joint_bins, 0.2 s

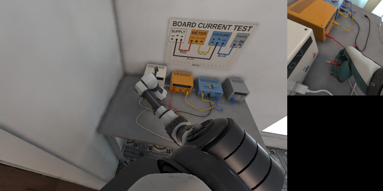R joints 17 24 79 -3 -105 143, 422 -498 29, 37 -9 -92, -79 -56 -26, 1, tips 18 34 106, 19 56 108, 7 45 63, -10 43 56, -22 41 51. Torso joints 435. Base. Head -40 49. Camera 52 -55 685, 50 -42 -75, -64 -77 0

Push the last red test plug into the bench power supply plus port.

130 128 125 128 130 127 0 129 131 127 128 126 127 128 128 128 128 128 128 128 128 128 128 128 128 128 128 128
